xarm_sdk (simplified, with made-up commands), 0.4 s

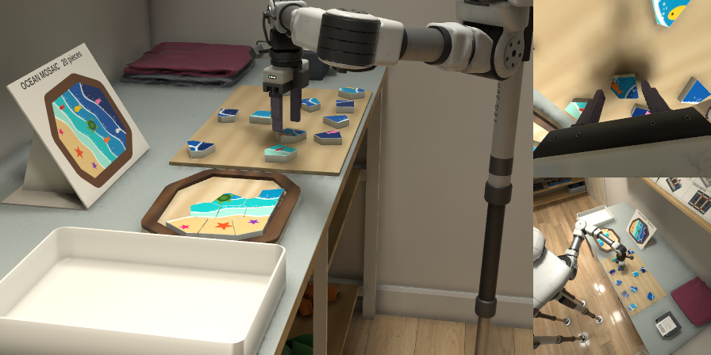R 584 -199 51, 0 0 -100, -66 -75 -1, 64. Base. Camera 939 1526 626, -16 -91 -37, -98 18 -2
arm.set_servo_cartesian([584.0, -198.9, 51.4, -179.7, 0.0, -41.4])
arm.set_gripper_position(497)
base.move(0.0, 0.0, 0.0)

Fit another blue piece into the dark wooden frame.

arm.set_servo_cartesian([584.3, -198.7, 48.7, -179.8, 0.0, -41.4])
base.move(0.0, 0.1, 0.0)
